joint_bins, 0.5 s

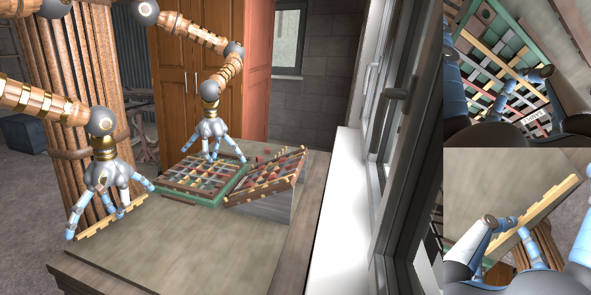R joints 84 83 -142 133 44 -61 -102, 328 -382 57, 0 -1 -100, -97 23 0, 5, tips 0 -11 178, 138 0 161, 0 13 178, -140 0 161. L joints 35 69 -118 116 57 -77 -4, 469 48 72, 0 1 -100, 10 100 1, 13, tips 0 16 178, 140 0 163, 0 -17 178, -140 0 161. Torso joints 459. Base. Camera 845 -893 531, -31 87 -38, 94 33 -1

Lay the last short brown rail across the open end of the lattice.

126 106 159 141 140 86 199 0 128 128 128 128 128 128 128 128 128 128 128 128 166 147 118 143 135 140 103 20 128 129 129 132 128 125 128 128 128 124 128 125 127 128 128 128
